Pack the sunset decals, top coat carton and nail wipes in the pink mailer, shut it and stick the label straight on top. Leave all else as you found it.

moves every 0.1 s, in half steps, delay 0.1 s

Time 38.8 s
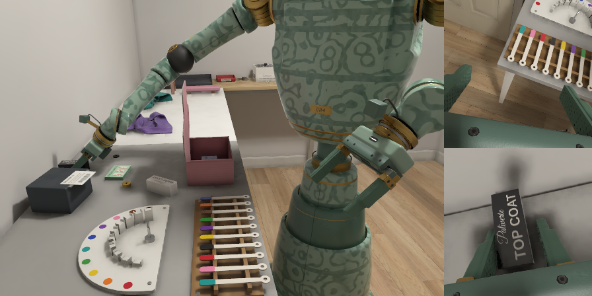C522 R378613500427568497496500600043e465533538 L546575377430569485480500598110e655534399

R501500502500500500497
hold
R500498500500500500497
R500498500
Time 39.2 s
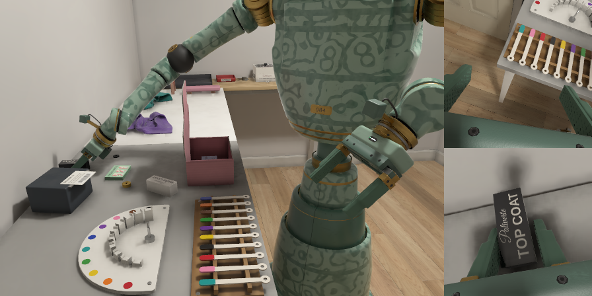C522 R378613501427568497496500600040e465534538 L546575377430569485479500598110e655534399

R500498500500500500497
hold
R500500500500500500497
hold
R503498500
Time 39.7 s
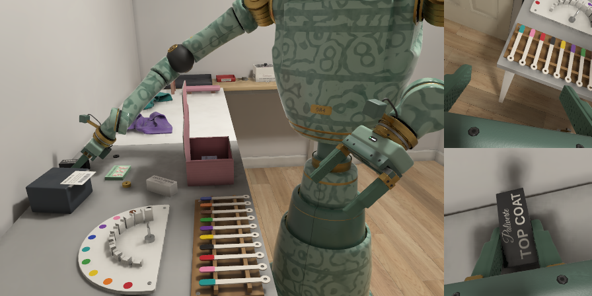C522 R377613501427568497496500600034e465533538 L546575377430569485479500598110e655534399

R507494499
R514486502
R527470502
R540456499500496500500
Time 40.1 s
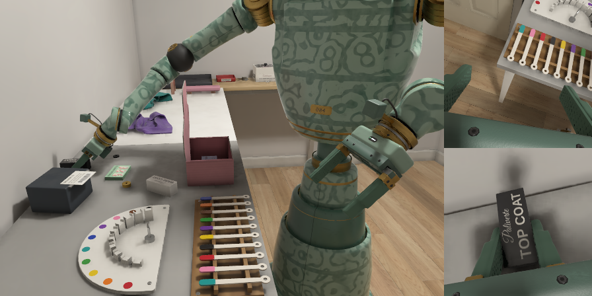C522 R379612501427568497496500600033e465532540 L546575377430569485479500598110e655534399

R553446487500484500500
R561440471502472499500
R566436451502460496500
R569434436502450496500
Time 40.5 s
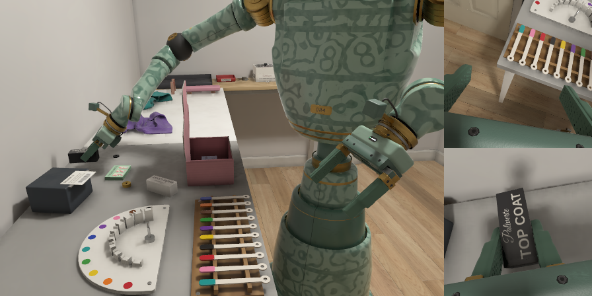C522 R390600496428569488482499598033e463521555 L546575377430569485479500598110e655534399

R570434428502444496500
R573436425502440496500
R576436425502440499500
R578434427498440501500
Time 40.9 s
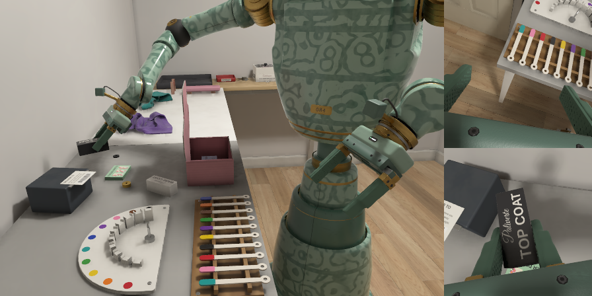C522 R403588484438571466450498587033e462513560 L546575377430569485479500598110e655534399

R580434430496442501500
R581436432493442501500
R580438433491446502500
R573442438491452502500
